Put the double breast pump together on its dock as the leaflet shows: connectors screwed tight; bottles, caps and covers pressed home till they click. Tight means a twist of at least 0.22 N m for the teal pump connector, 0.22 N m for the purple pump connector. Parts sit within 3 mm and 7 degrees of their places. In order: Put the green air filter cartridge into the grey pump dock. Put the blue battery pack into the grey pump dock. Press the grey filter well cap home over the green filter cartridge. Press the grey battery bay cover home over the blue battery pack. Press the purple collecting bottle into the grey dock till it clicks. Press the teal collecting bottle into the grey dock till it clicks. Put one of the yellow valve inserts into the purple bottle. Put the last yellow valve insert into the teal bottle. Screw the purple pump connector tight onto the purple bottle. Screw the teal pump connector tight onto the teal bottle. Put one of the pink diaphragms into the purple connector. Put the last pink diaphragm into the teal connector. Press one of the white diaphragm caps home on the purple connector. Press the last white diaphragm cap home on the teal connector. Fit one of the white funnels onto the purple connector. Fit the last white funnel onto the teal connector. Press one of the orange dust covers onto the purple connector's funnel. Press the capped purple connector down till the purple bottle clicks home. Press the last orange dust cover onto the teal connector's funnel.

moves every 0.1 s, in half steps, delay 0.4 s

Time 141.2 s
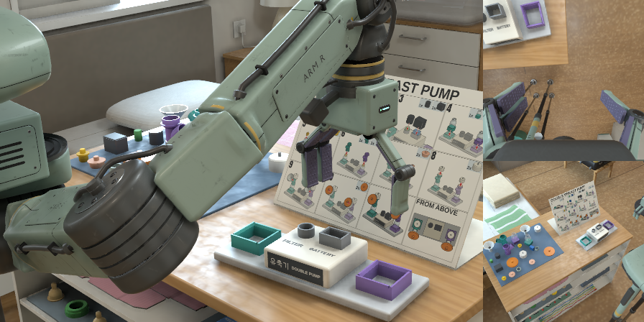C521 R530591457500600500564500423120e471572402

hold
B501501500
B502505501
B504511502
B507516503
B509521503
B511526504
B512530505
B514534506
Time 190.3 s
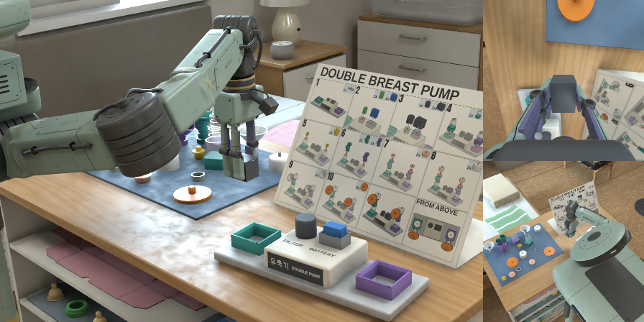C521 R496625575500600500567500575035e460581495

R563490412e476474488
R563490413e480474492
R563490412e491490496
R563494416497498499500e503504501
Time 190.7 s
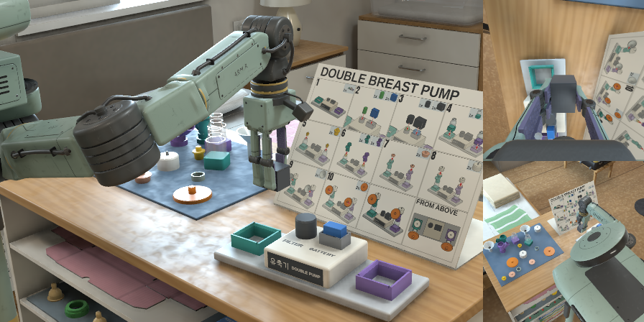C521 R509623556500600500566500575035e454581488

R558500421e506506504
R546514440e505510502
R528524463
R514520484
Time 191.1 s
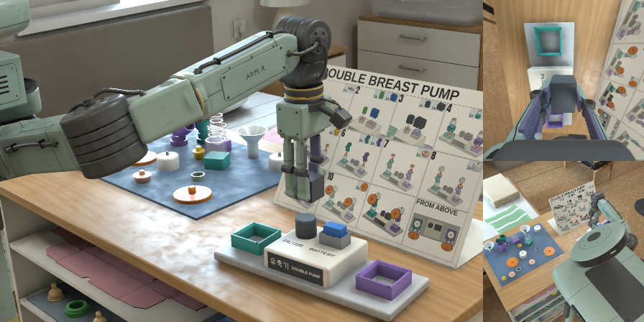C521 R523621537500600500566500576035e450578486

hold
hold
hold
hold
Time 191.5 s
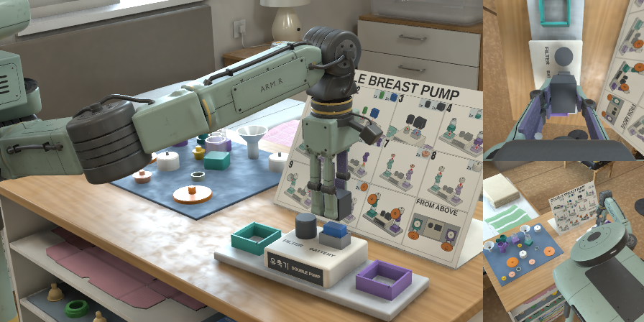C521 R531624525500600499565501576035e451580486

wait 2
R501512502502500499500
R503524501
R502528499
R500526500
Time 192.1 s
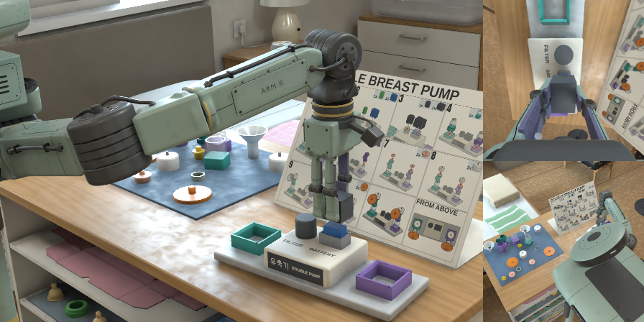C521 R531624525500600499565500576035e452581486

R500528500
R500534500
R500532500e498508496
R500526500
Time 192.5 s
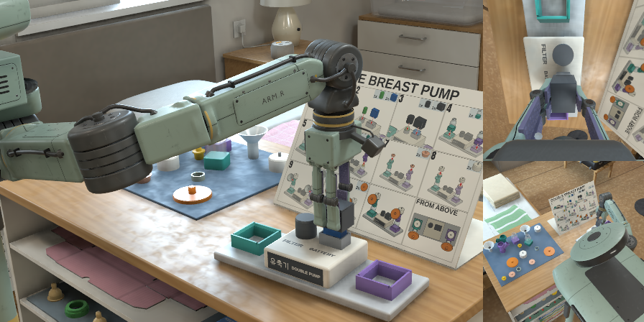C521 R532629525501600500565500576035e452583485

R500514500
hold
hold
R500508500
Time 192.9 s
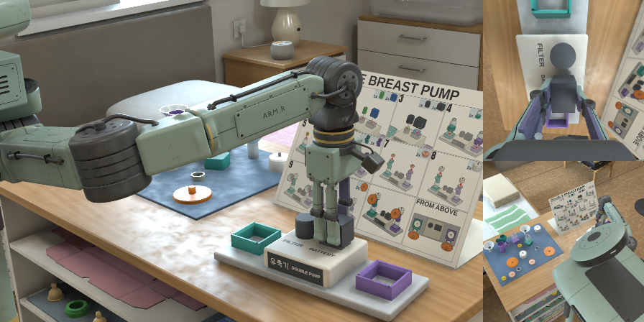C521 R532635525501600500565500576035e451586484

R500514500
R500520500
R500524500
R501524502
R501522502
R501516502
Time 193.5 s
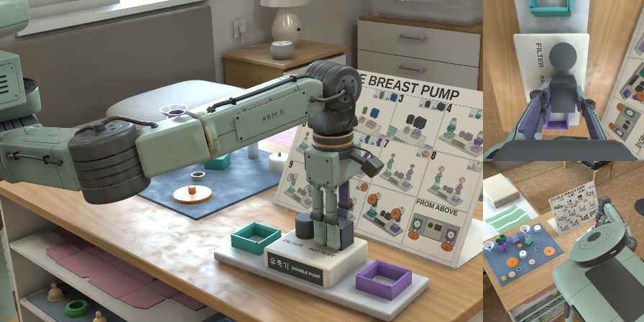C521 R531636525501600500565499576035e451587484

R500508500
R500502500
R501498502
R501496502
hold
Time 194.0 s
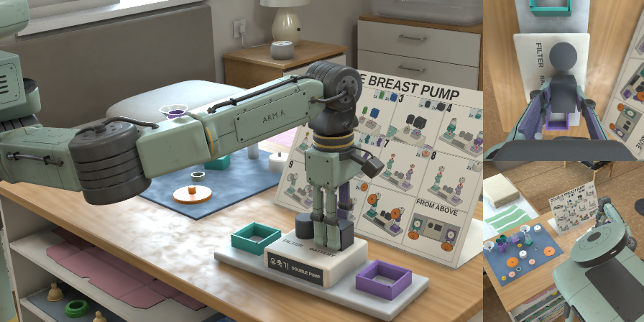C521 R531636525501600499565500576035e452587484

hold
R500496500500500500515
hold
hold
R500500500
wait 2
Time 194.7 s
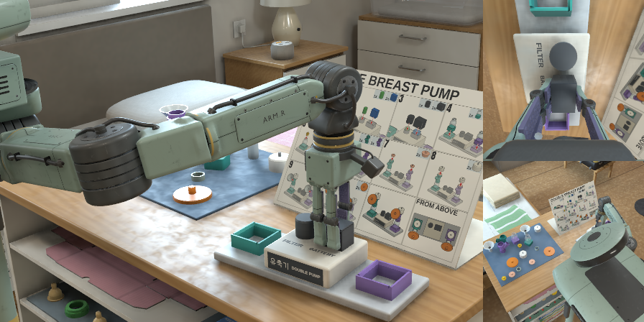C521 R532636525501600499565500576036e451587484

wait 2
R500472500
R498442505e500468509
R492420524500502500500e501452515
R484420547500504500500
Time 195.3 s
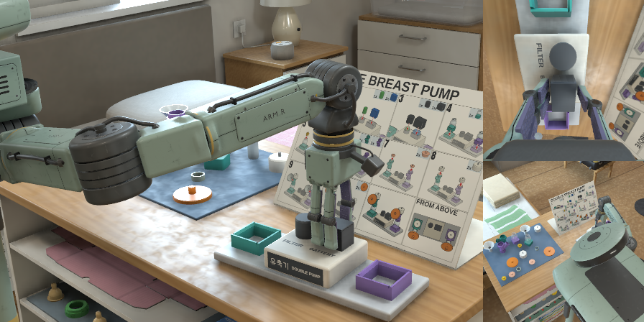C521 R532636525501600499565500576050e451587484

R475440574500504500500
R467466593500504500500e515474524
R464488601500506500500e518480527
R465494606501506502500e522486529
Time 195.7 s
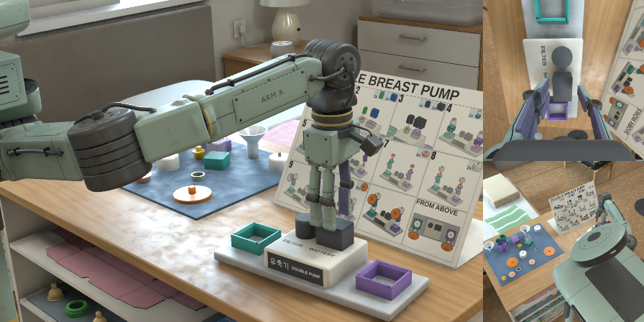C521 R531626527501600500565500576051e452581486

R464498606503504501500e525488532
R465500606501504502500e528488537
R463500602501506502500e530488541
R464500604e530488545
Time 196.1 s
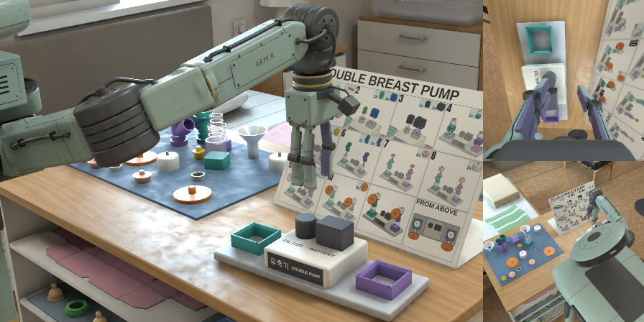C521 R524617545501600499568500573050e454575491

R464500604502504499500e530486550
R464500604500506500500e531488556
R465500606501506502500e532486562
R465500606503504501500e531488565
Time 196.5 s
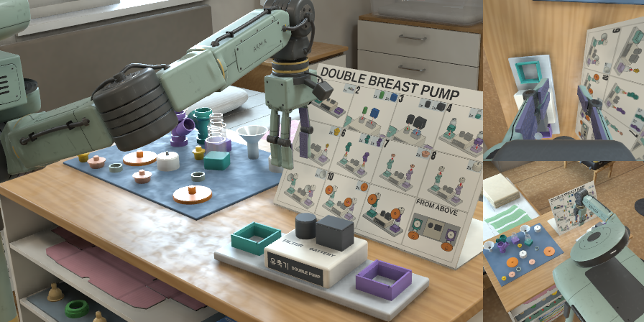C521 R517616568501600499571500571050e460572499

R463498602502504499500e528488569
R463500602500504500500e527490574
R464500604500506500500e525492579
R465498606503506501500e530508584
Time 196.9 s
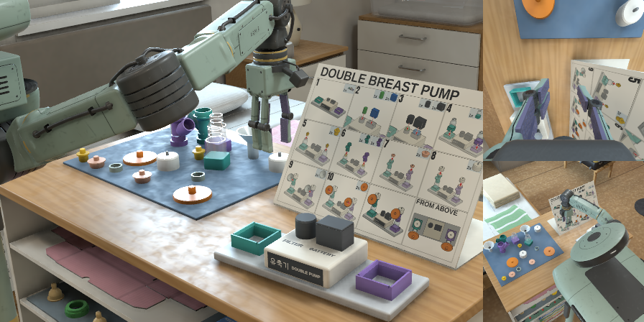C521 R509616590500600499574500568051e467569512

R464498604503504501500e529520586
R464500604502504499500
R464500604502504499500
R464498604502506499500e504494595
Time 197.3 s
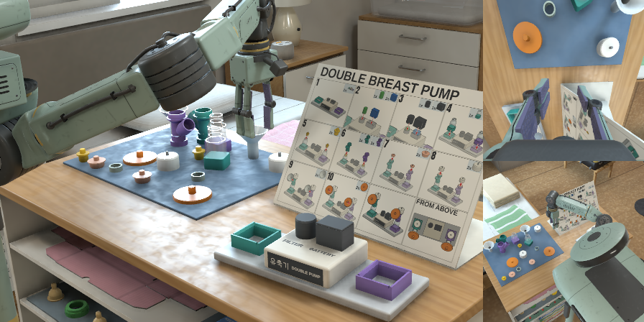C521 R501616612500600499576500565051e473567528

R463500607500506500500e497494598
R464500604500504500500e492498598
R464500601502504499500e488502599
R464500604502506499500e481502598
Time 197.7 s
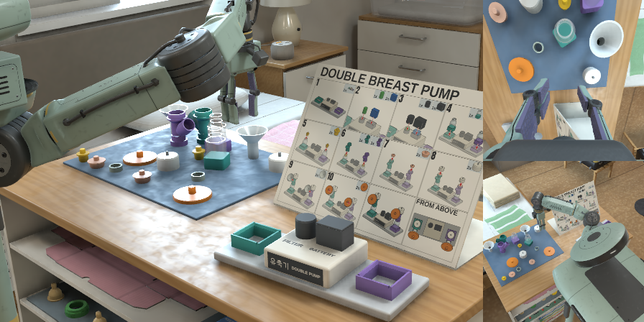C521 R493616635500600500578500563051e478569547

R465504603502506499500e475506596
R469510592502504499500e473510588
R478522570502504499500e481516564
R487530545502502499500e490516537
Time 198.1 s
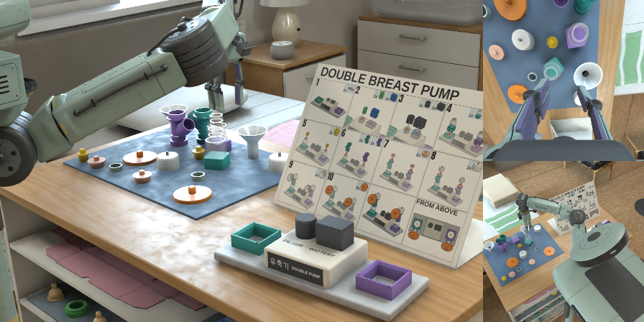C521 R485616657500600499580500559051e476569569

R495520521
hold
hold
hold
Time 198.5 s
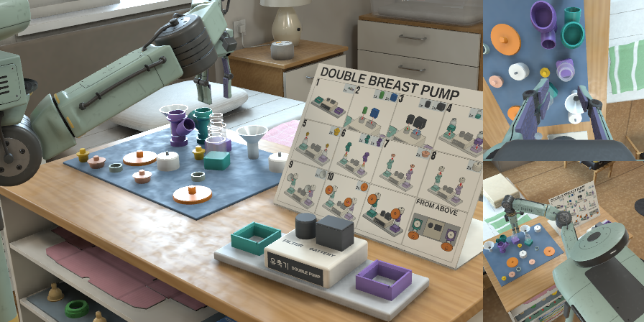C521 R478618676500600499583501556050e471571588

hold
hold
hold
R500516500
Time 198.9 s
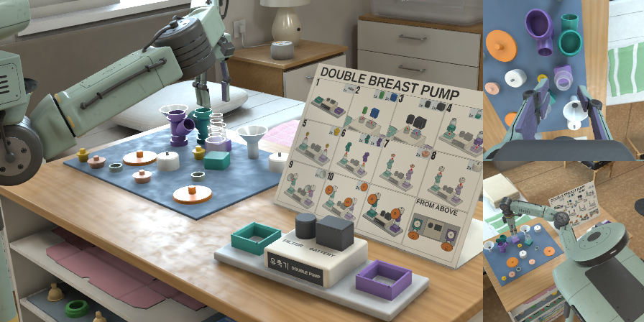C521 R478621679500600500583500556050e470572590

R502532499
R502540499
R500536500
R500532500
R500528500
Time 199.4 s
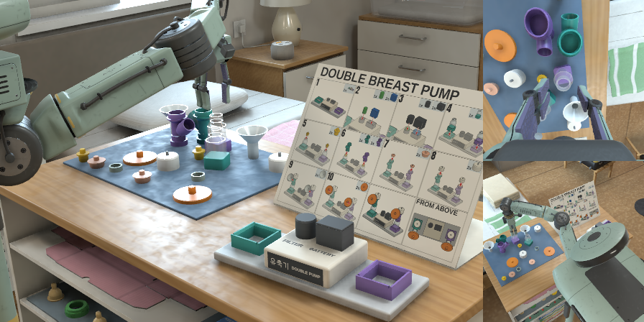C521 R478623679500600500583500556050e471573589

R498516501
hold
R500500500
R500500500500498500470
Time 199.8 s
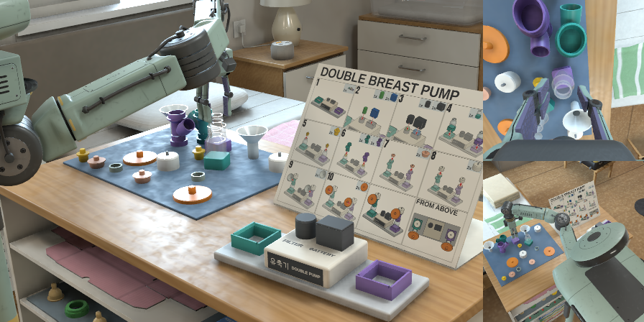C521 R478630679500600500583500556051e472577589

hold
hold
hold
hold
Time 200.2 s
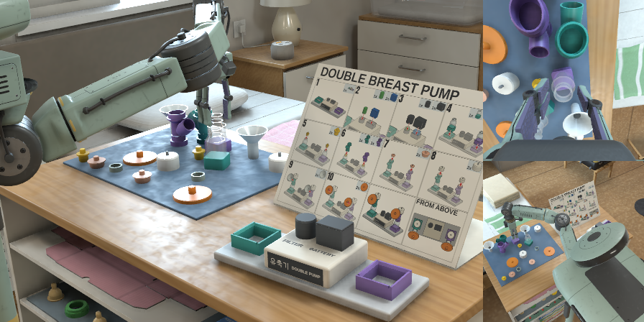C521 R478632679500600500583500556050e473578589

hold
hold
hold
hold
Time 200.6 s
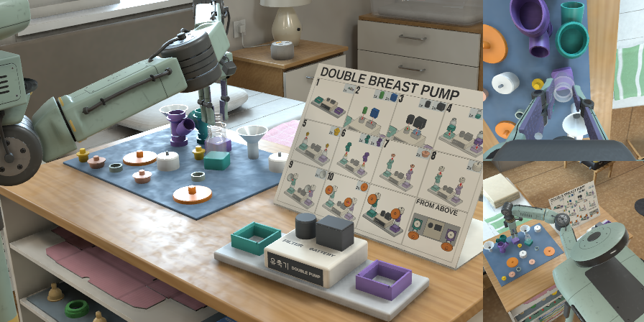C521 R478632679500600500582500557031e473578589

hold
R499470498e494482501
R501438497e487466502
R502408495e483458506
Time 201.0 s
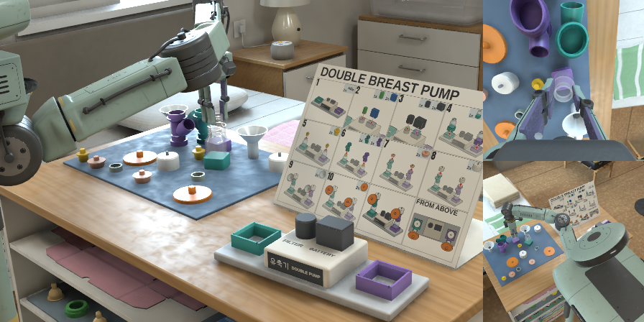C521 R478632679501600500582499557030e473578589

R505396488e481454498
R514404466e490454480
R523422441e503462453
R534450417e516474426
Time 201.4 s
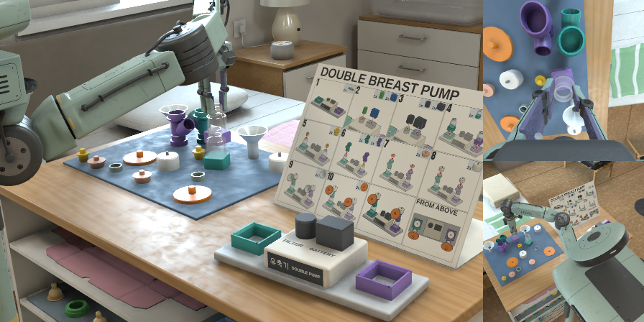C521 R478623679500600500582500557030e472574589

R538476404e521484410
R542492398498498501500e522494403
R544498397e519500401
R543500395e513500403
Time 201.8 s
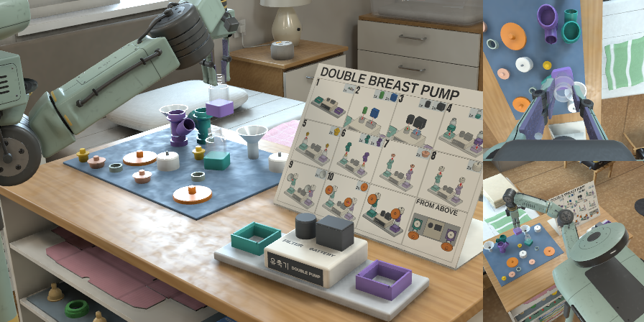C521 R482604669501600501582499557030e470565584

R543502395e507502404
R544502394e503506406
R544502397498498501500e498510409
R543502395e494508413
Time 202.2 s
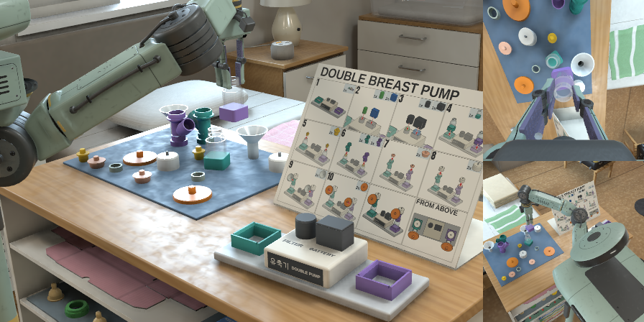C521 R491602648501600501582499558030e474563564

R542500393500498500500e487506414
R541498396e486510420
R543500395e484512425
R543502395e482512430
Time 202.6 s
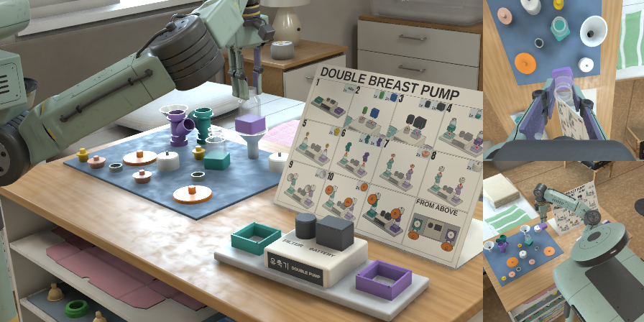C521 R500602625501600500581499558030e475564544

R543500395498498501500e480512436
R544500394e478512439
R544500394e478512444
R542500398e476512449
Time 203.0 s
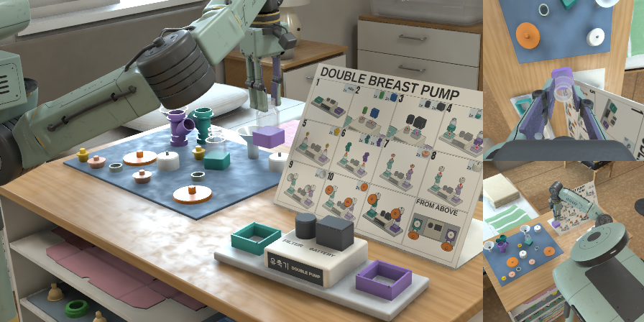C521 R509602603500600501581499559030e472566525

R542498398e476510454
R542500398500498500500e475510456
R542500398e478510462
R543500395e482510469
